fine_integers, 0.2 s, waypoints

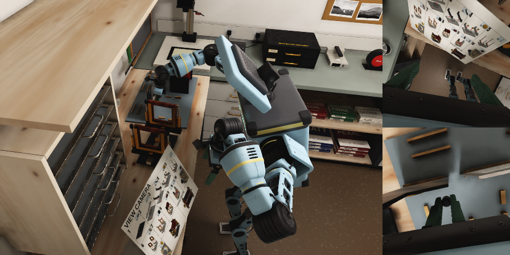R 548 -466 84, 17 -3 -98, -17 -98 0, 18. L 317 289 353, 26 0 -97, 0 -100 0, 110. Base. Camera 429 955 1175, -5 -73 -68, -100 4 3
54754,-46554,8371,31029,-2723,2732,1774,31691,28875,35289,31132,-19,4116,11000,0,0,0

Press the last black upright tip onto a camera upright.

54757,-46553,13472,31027,-2723,2693,0,31699,28894,35267,31131,-20,4114,11000,2,-13,2
